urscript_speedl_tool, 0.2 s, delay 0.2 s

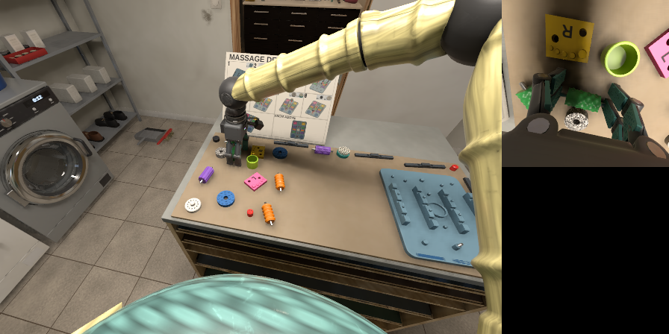R -47 511 548, 0 100 0, -27 0 -96, 74. Camera 537, 0 73 69, 100 0 0

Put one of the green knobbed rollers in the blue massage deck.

speedl(in_tool([0.008, 0.064, -0.015, 0.00, 0.00, 0.00]), a=5)
rq_move(103)
